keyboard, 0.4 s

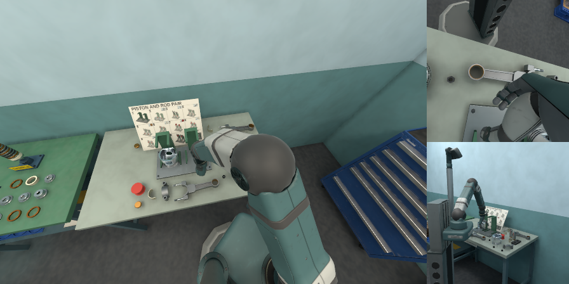R -40 713 346, 18 75 63, -34 65 -68, 44, tips 15 17 124, 21 76 125, 4 76 125. Base. Head 40 55. Camera 841, 0 82 57, 100 0 0

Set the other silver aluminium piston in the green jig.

> d107 s14 k4 e21 l2 x1
